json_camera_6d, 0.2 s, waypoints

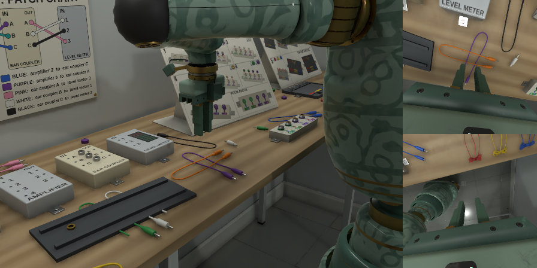R 606 -252 1274, -1 94 35, 62 -26 73, 25. L 4 -13 922, 1 94 35, 63 -28 73, 22. Base. Camera 405, 0 -94 -35
{"right": {"position": [0.606, -0.252, 1.274], "rotation": [-0.781, -0.226, 0.583, 0.625, -0.264, 0.735], "gripper": 0.025}, "left": {"position": [0.004, -0.013, 0.922], "rotation": [-0.780, -0.210, 0.589, 0.625, -0.279, 0.729], "gripper": 0.022}, "base": [0.000, 0.000, 0.000]}

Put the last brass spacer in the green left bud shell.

{"right": {"position": [0.606, -0.252, 1.274], "rotation": [-0.781, -0.225, 0.583, 0.625, -0.265, 0.734], "gripper": 0.025}, "left": {"position": [-0.036, 0.002, 0.885], "rotation": [-0.781, -0.210, 0.588, 0.625, -0.270, 0.733], "gripper": 0.022}, "base": [0.000, 0.000, 0.000]}
